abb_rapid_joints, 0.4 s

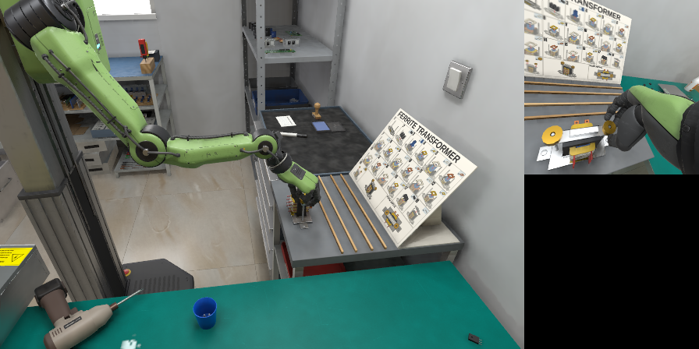R joints 27 12 66 -57 38, 650 -278 942, 12 19 -97, 81 -58 -1, 18, tips 5 29 123, 26 64 125, 5 61 124, -10 43 56. Torso joints 877. Base. Camera 393 -1007 1519, 15 83 -54, 98 -18 -1
MoveAbsJ [27.5,11.5,66.2,-57.2,38.2], vmax, fine, tool0;
g_MoveTo 17.8;
Set_thumb [5.4,29.5,122.5];
Set_index [26.4,64.0,125.1];
Set_middle [5.3,60.6,124.1];
Set_ring [-9.9,42.7,55.6];
Set_torso [877.2];
Set_base [0.0,0.0,0.0];

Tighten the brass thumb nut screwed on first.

MoveAbsJ [27.5,11.5,66.3,-57.0,38.0], vmax, fine, tool0;
g_MoveTo 36.9;
Set_thumb [14.6,21.2,123.9];
Set_index [24.4,71.4,125.1];
Set_middle [6.5,72.6,125.1];
Set_ring [-9.8,40.8,63.9];
